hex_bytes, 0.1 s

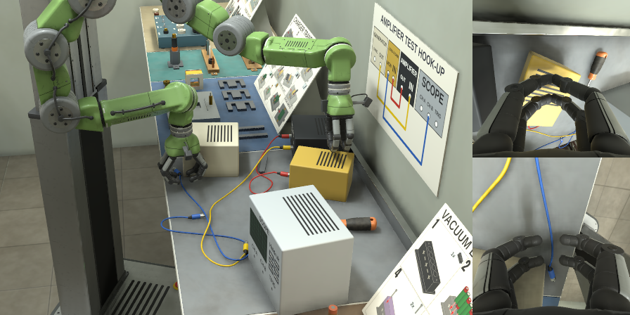R -147 988 1636, 0 100 1, -95 0 -31, 24, tips 18 -20 131, 18 20 131, -18 20 131, -18 -20 131. L 281 888 1640, 4 96 -29, 12 -29 -95, 0, tips 18 6 142, 18 -4 143, -18 -4 142, -18 6 143. Base. Camera 1014, 0 49 87, 100 0 0

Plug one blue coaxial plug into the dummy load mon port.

800804863800800800CF1800800800800800800800800800800800800800800800800800800FFF80085682880078B83C80079083780087583C800800800
